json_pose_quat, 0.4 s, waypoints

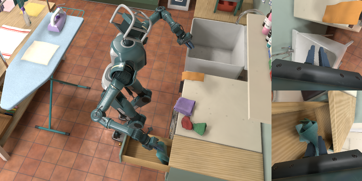R 390 -552 818, 78 -1 -62, 62 1 78, 11. L 475 252 1029, 70 -3 -72, -72 2 -70, 14. Base. Camera 399 -1351 2458, -14 60 -79, 97 23 0
{"right": {"position": [0.390, -0.552, 0.818], "rotation": [0.312, 0.635, 0.637, 0.305], "gripper": 0.011}, "left": {"position": [0.475, 0.252, 1.029], "rotation": [0.258, -0.643, 0.667, -0.274], "gripper": 0.014}, "base": [0.000, 0.000, 0.000]}

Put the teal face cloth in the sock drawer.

{"right": {"position": [0.358, -0.552, 0.796], "rotation": [0.306, 0.639, 0.637, 0.305], "gripper": 0.006}}
